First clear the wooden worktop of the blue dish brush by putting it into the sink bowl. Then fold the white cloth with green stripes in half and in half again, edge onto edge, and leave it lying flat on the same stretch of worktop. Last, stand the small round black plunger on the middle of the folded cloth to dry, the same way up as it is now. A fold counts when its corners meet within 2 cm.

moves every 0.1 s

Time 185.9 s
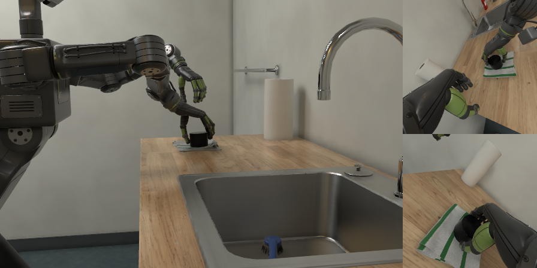C509 R498562612517598505594482528065t514510624i521592628m504586626r488586622l472587609e466493529 L492532662506600494427508568046t515484624i521423626m504423625r488422621l472420609e405512697

Rt500478499i500510498m500519499r500517500l500514495
Rt501478498i500510497m500520499r500519500l500515494
Rt501485498i500509498m500514499l500511495
Rl500505497
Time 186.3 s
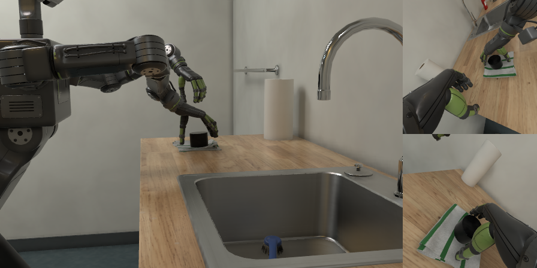C509 R498562612517598505594482528096t515488623i521603625m504607625r488606622l472603603e466493529 L492532662506600494427508568046t515484624i521423626m504423625r488422621l472420609e405512697

Ri500503499
hold
hold
Rm500499500
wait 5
R499499499499500501500
R500500499498500506500
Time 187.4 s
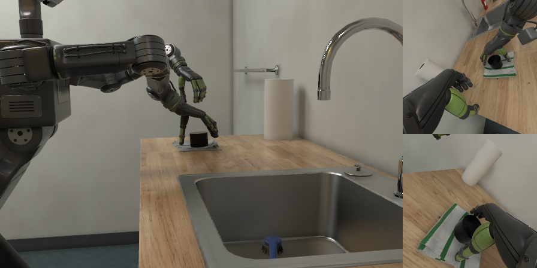C509 R498562612515599504595484528096t515488623i521605624m504606625r488606622l473602604e466493529 L492532662506600494427508568046t515484624i521423626m504423625r488422621l472420609e405512697

R502501500497500510500
R503501500497500512500
R502501501497500511500
R501501500498500507500
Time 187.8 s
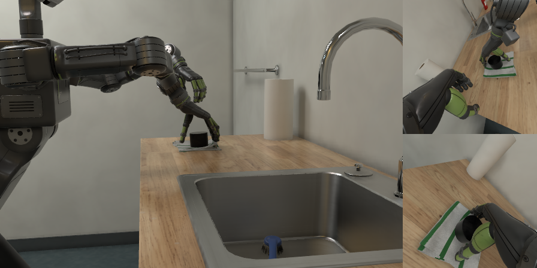C509 R499563613499600500596501528096t515488623i521605624m504606625r488606622l473602604e466494530 L492532662506600494427508568046t515484624i521423626m504423625r488422621l472420609e405512697

R500501499
R500501498
R500501499
R501501499
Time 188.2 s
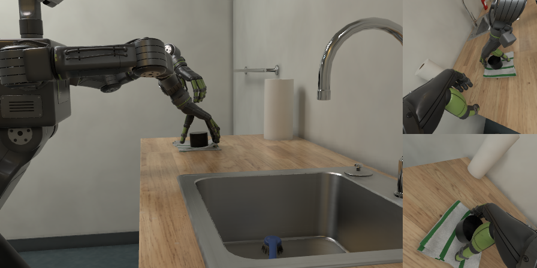C509 R499564613498600499596502528096t515488623i521605624m504606625r488606622l473602604e466495531 L492532662506600494427508568046t515484624i521423626m504423625r488422621l472420609e405512697

R501501499
R501501499
R500501500
R500501499
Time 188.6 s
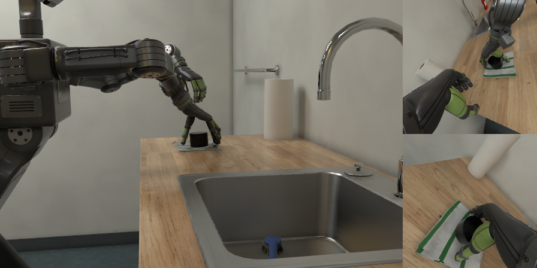C509 R500565613498600499596502528096t515488623i521605624m504606625r488606622l473602604e466495531 L492532662506600494427508568046t515484624i521423626m504423625r488422621l472420609e405512697

R499501499
hold
hold
R499499499
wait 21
R499500499
R499501499
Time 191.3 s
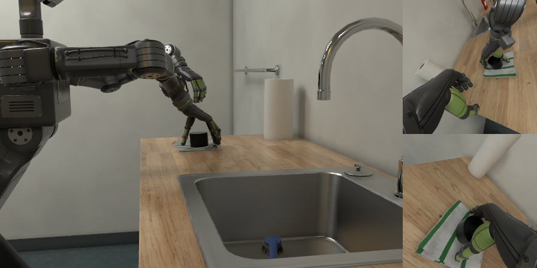C509 R500566613498600499596502528096t515488623i521605624m504606625r488606622l473602604e466496531 L492532662506600494427508568046t515484624i521423626m504423625r488422621l472420609e405512697

R499501499
R499498499
R499490499
R499480498e499486499
